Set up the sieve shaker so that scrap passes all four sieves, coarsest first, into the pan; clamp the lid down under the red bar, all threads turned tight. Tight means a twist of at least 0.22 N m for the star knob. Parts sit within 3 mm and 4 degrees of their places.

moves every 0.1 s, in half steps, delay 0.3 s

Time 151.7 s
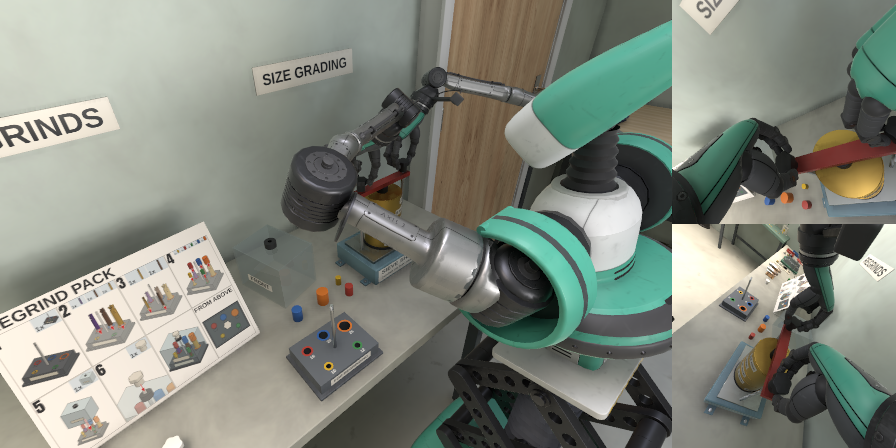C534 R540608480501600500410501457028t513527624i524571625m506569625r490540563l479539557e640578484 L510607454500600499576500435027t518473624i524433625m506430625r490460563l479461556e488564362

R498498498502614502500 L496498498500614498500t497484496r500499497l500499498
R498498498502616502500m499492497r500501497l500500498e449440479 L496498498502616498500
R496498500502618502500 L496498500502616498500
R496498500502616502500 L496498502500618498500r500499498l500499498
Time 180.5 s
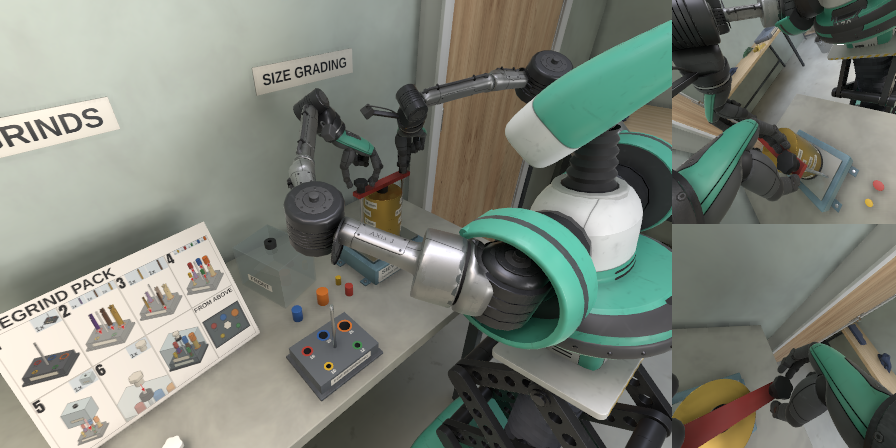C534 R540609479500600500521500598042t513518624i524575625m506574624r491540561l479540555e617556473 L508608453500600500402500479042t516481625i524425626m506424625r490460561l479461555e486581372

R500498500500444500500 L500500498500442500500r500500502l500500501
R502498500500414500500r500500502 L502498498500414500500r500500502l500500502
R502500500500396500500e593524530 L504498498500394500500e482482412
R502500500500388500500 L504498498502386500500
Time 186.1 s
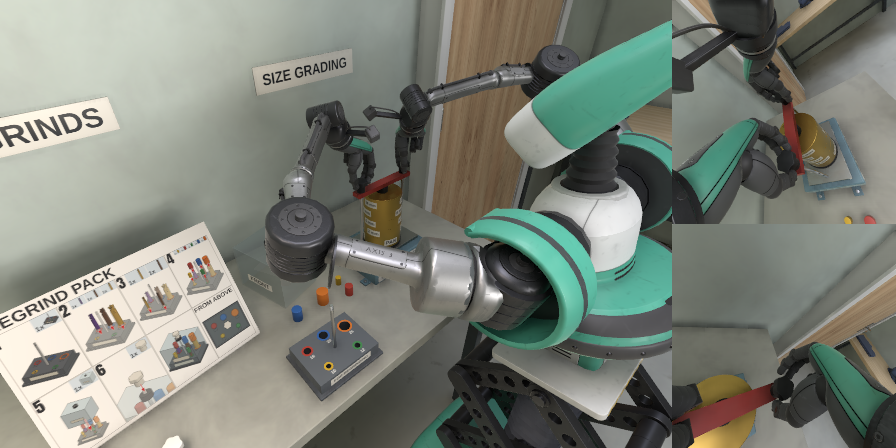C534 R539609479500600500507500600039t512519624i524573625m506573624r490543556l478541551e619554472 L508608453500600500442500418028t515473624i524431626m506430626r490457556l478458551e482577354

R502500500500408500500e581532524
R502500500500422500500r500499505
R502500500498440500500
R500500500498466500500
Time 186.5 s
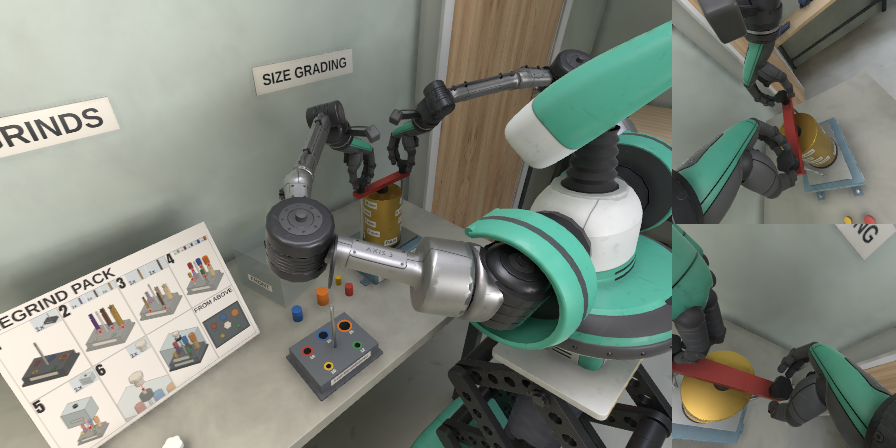C534 R539609479500600501449500586043t515517625i524575625m506575625r490541563l478539557e633557477 L508608453500600500443500418028t515473624i524431625m506430626r490457556l478458551e482577354

R500500502
Rl501499501
Rt500503500i500496500m501497500
Rt500508500i500493500m501491500
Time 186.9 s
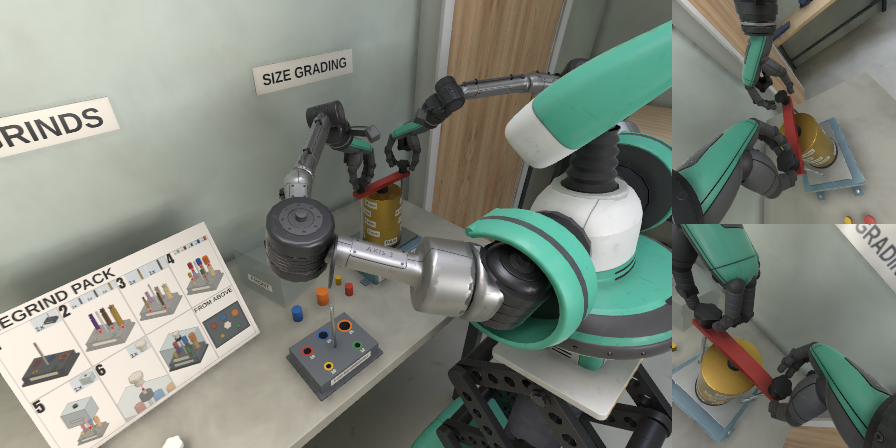C534 R539609479500600500422500563043t515518624i524576626m506575625r490540566l478540559e642563480 L508608453500600500443500418028t515473624i524431625m506430625r490457556l478458551e482577354

Rt500511500m500495500
Rt500499500i500493500m500495500
Rt500502499i500498499m500499499
Rt501510497i499495498m500495498r500500498l500501498
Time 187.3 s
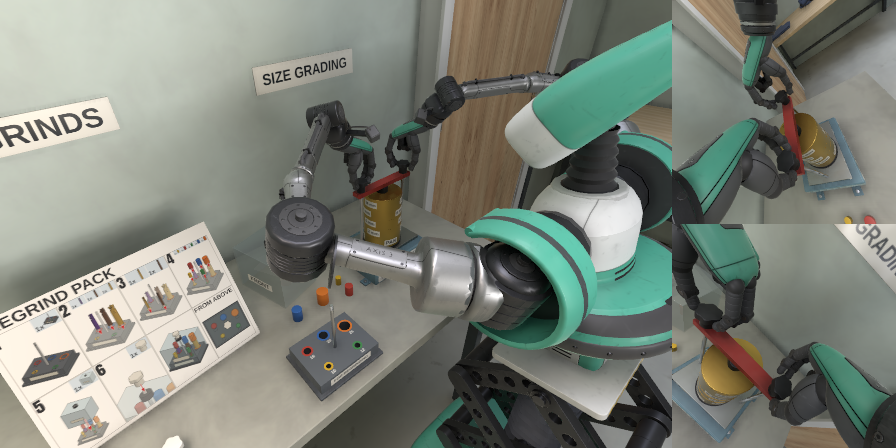C534 R539609479500600500422500563035t515521625i524571626m507570626r490540566l479539560e642563480 L508608453500600500443500418028t515473624i524431625m506430625r490457556l478458551e482577354

Rt502521495i498492498m499492497r500500497l500500497
Rt502527492i498489497m499490496
Rr500500497l501500497
Rt502526493i499488497m500489497r500500497
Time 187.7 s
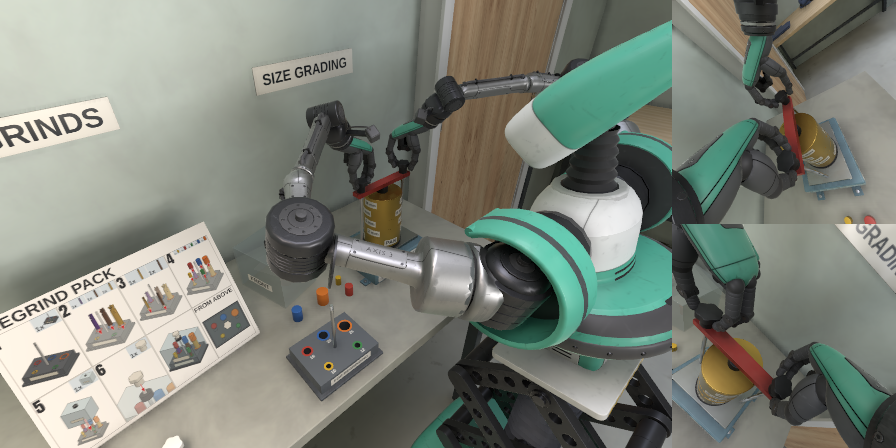C534 R539609479500600500422500563030t515522624i524567625m506567624r490540565l479539559e642563480 L508608453500600500443500418028t515473624i524431625m506430625r490457556l478458551e482577354

R500496502500506502500i499489497l501501497 L500498502500506500500
R500496502500540500500r500500497 L498498502500536500500
R498498502500570500500m500489496l500500498e452464483 L498496502500564500500e507508550
R498496502502558500500r500500497l500500498 L498496502500554500500
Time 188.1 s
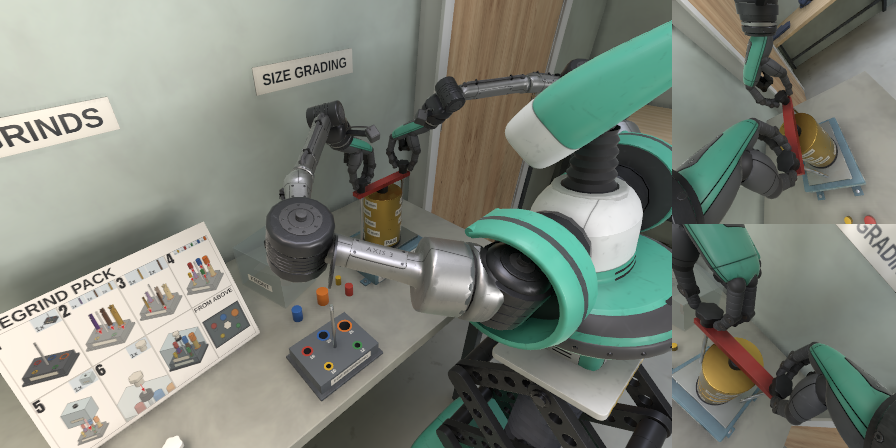C534 R539609479500600500422500563027t515523624i524566625m506566624r491540562l479539555e642563480 L508608453500600500442500418028t515473624i524431625m506430625r490457556l478458551e482577354

R498494504t508524493 Lt501476492i499514496
Rt511523493i498491497m499490495r499501498l500501498
Rt512522494i498492497m499491495
Rt512521495i498493498
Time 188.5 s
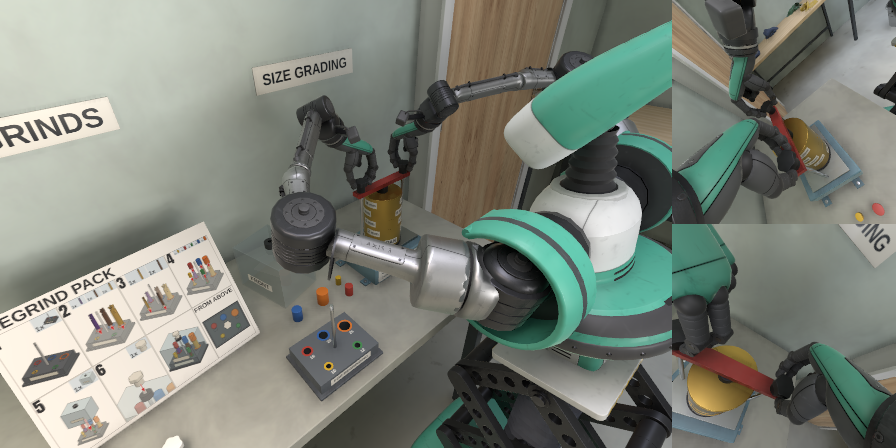C534 R539610479501600500448501586024t508525623i524564625m507565625r491540559l479540553e636559477 L508608453500600500419500441028t516473624i524430626m506430626r490457556l478458551e483579360

Rt512521495m499491496r500501499l500501499
Rt513523494i498492498m499490496 L500496502500516500500
L500496502500540500500
R498494504500522502500i498491497r500502499 L500498502500558500500
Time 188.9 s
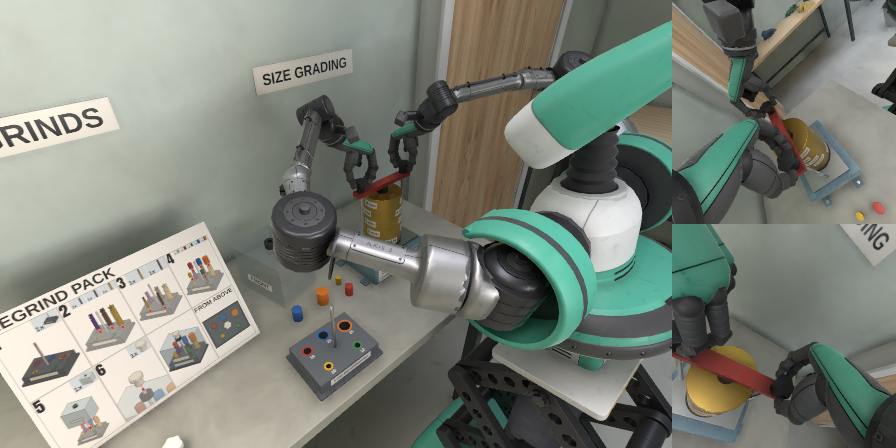C534 R539610479501600500448501586025t510525624i524564625m507565625r490541557l479541551e635558477 L508608453500600500419500441028t516473624i525431625m506431625r490457556l478458551e483579361

R498494504500556502500 L500498502500566502500
R498494504502564502500t512521494m499491496 L500496502500554502500e523492553
R498494502502540500500 L500496500500530500500t497476492
R498492502502514500500t512521494i498493498m500494497
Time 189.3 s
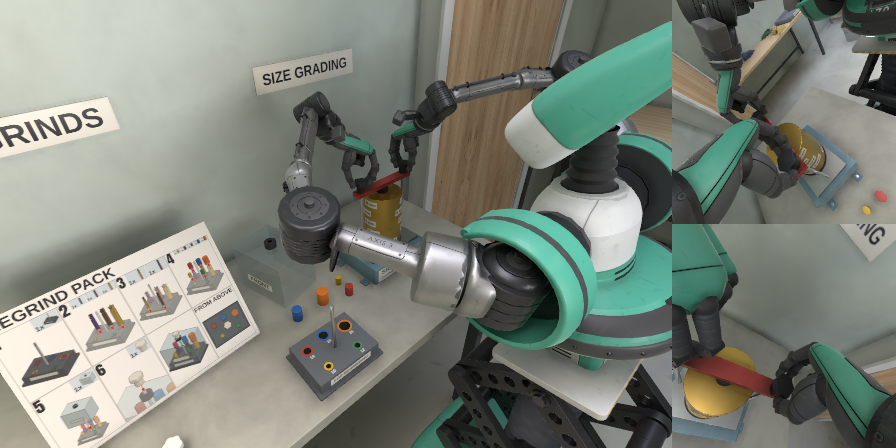C534 R539610479500600499457501590025t511525624i524565625m506565625r490542556l478541551e634558477 L508608453500600500406501466027t518473624i525431625m506431625r490457556l478458551e485580367

Lt494476492
hold
hold
R498490502500490502500t509516496i499495499m500495498 L500498500498490500500t495482494i498510497m501506497
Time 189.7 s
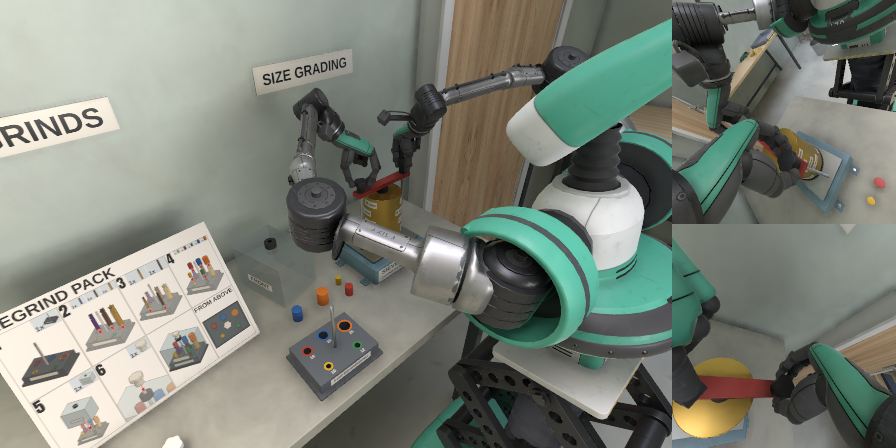C534 R540610479501600500479500598023t512525624i523564625m506563624r490543556l478541551e627555475 L508608453500600501401500484027t519473624i525431625m505432625r490457556l478458551e487580373

R498490502500482502500t503506499i500498499m500498499 L500498500498480500500t498494498i499503499m500502499
R496490502500486502500t499500500i500501500m500501500 L500496500500484500500t501500500i500499500m500499500
R496492502502494500500t499499500 Lt501501500i500499500
Rt499499500i500502500m500502500 Lt501501500i500498500m500499500
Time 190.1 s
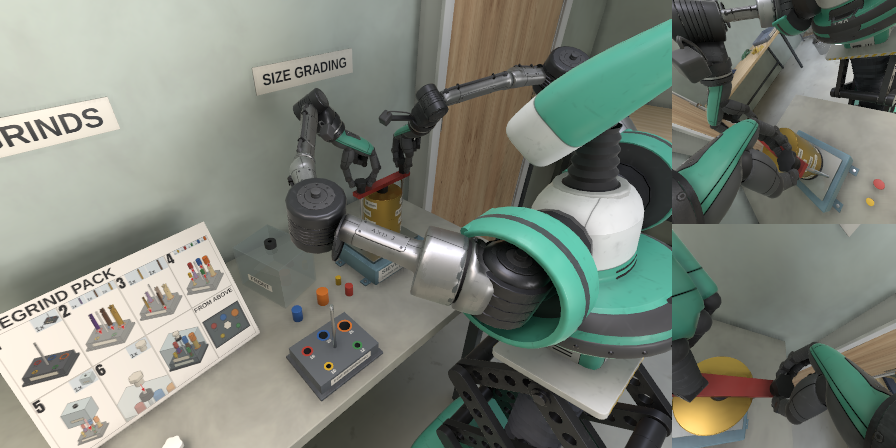C534 R540610479500600500474500597024t514525624i523564625m506563624r490543556l478541551e628555475 L508608453500600500402500479028t518473624i525430625m506431625r490457556l478458551e487580373

Rt500499500i500502500m500502500 L500500500500496500500t501502500i500498500m500498500
Rt501497499i500506500m500507500r500499501l500499501 L500500498500480500500t500506500i500495500m500494500r500501502l500501501
Rt502496499i500508500m500511500r500497503l501497503 L500500498500460500500t498507500r500503503
Rt503496499i500507500m500508500r500498506l500498505 L500500498500438500500t497505500i499497500r500502506l500502505
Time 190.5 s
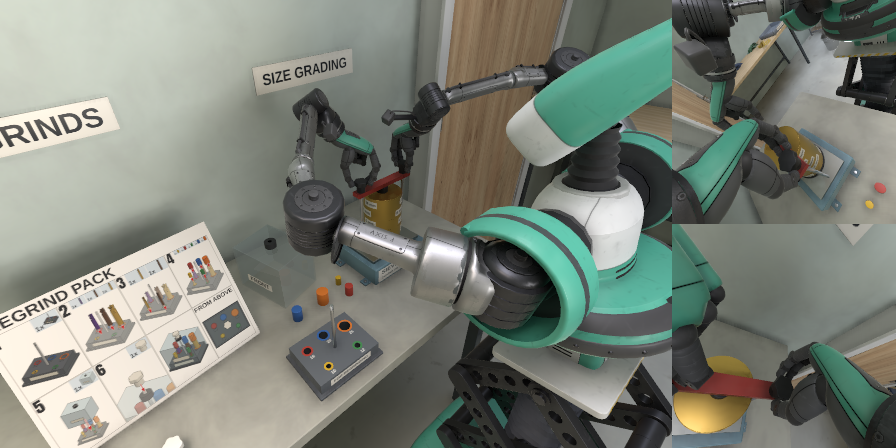C534 R539609479500600501470500595031t512520625i524566625m506566625r490543556l478541551e630556476 L508608454500600500403500474032t519476624i525428625m506429625r490457556l478458551e486580371

Rt502498500i500505500 L502500498500422500500t497502500r500501504l500501504e482484430
Rt501501501r500500503l500500503 L502500496500414500500r500500503l501502504
Rr500500502l500501503 L502498496500410500500m501500500r500499504l501501504
Rr500500502l500501503 L502496498502410500500t499500500l501500504
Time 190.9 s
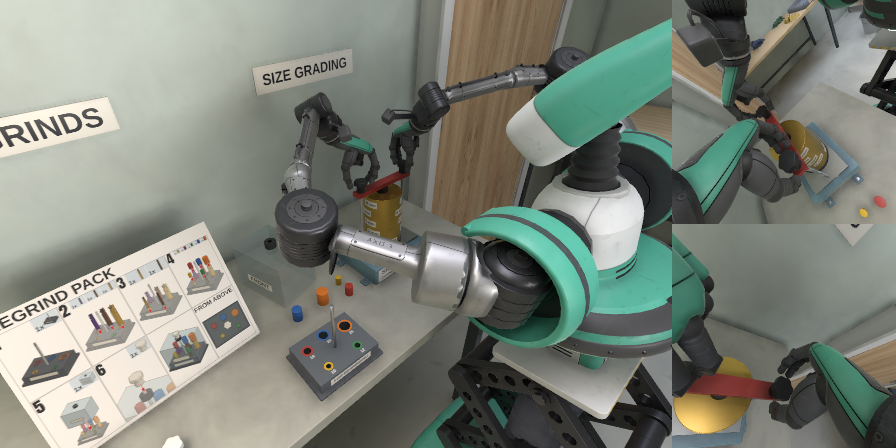C534 R539609479500600501470500595044t514516624i524574625m506576625r490540560l479539554e630556476 L508608454500600500417500444043t517482624i524424625m506424626r490460560l478460554e484580364

Rr500500502 L504498498502414500500e505464462
Rr500500502 L504498498502428500500r500500502
Rr500500502l501499501 L502498500500444500500
Rr500500502 L500500500500468498500r500501501
